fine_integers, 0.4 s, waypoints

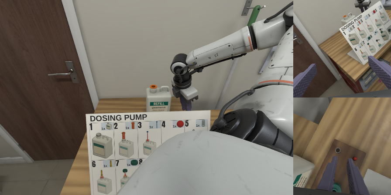R 210 -591 142, -17 -28 -95, -78 62 -4, 24. L 426 120 347, 12 -87 -48, -98 -3 -21, 128. Head -58 35. Camera 117 -75 560, 43 -69 -58, -85 -53 0
21026,-59085,14167,12343,-25764,2592,2447,42578,12022,34741,15438,-16988,11311,12800,-10116,6152

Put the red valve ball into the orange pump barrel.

16993,-57025,7971,8463,-27430,1228,2446,42566,12013,34744,15458,-16977,11322,12800,-10109,6152
